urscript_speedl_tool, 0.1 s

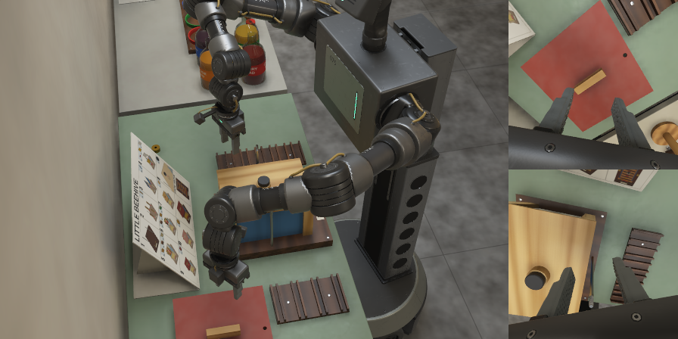R -112 1352 1361, 0 100 -1, -56 0 83, 50. L -106 1390 892, 1 100 0, 77 0 -64, 50. Base. Camera 2382, -2 73 68, 100 3 0

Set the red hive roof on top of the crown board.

speedl(in_tool([0.024, 0.205, -0.054, 0.01, -0.02, -0.67]), a=5) # right
rq_move(138) # right
speedl(in_tool([-0.040, -0.003, 0.120, 0.06, -0.08, 0.74]), a=5) # left
rq_move(139) # left
set_base([0.000, 0.000, 0.00])
